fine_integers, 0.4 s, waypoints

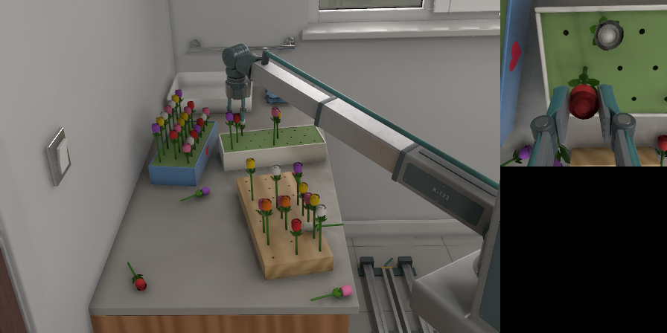R 1021 218 170, 10 -1 -99, -34 -94 -2, 25. Base. Camera -567 1048 983, 76 -42 -49, -50 -87 -3
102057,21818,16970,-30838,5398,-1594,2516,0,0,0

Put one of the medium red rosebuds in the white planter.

102049,21816,16859,-30836,5397,-1595,3426,1,0,0
